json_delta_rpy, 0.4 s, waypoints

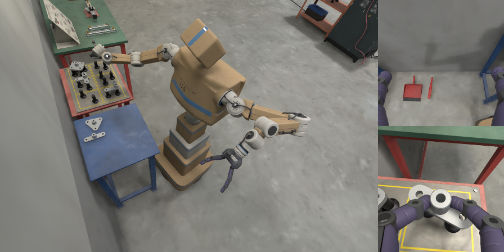R 295 -848 146, -13 -74 -66, -98 17 1, 18, tips 0 -18 145, 0 16 146. L 368 453 369, 78 -7 -63, -15 -99 -7, 126, tips 0 75 146, 0 -74 147. Base. Camera 720 541 1171, -45 -35 -82, -74 66 12

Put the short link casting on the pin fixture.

{"right": {"position": {"x": -5.3, "y": -5.4, "z": -20.3}, "rotation": {"roll": -0.4, "pitch": 0.3, "yaw": -1.9}, "grip": 0.03, "thumb": {"thumb_x": 0.0, "thumb_y": 20.6, "thumb_z": -9.4}, "index": {"index_x": 0.0, "index_y": -30.1, "index_z": -15.5}}, "left": {"position": {"x": 0.0, "y": 0.1, "z": -0.1}, "rotation": {"roll": -0.1, "pitch": 0.0, "yaw": 0.0}}}
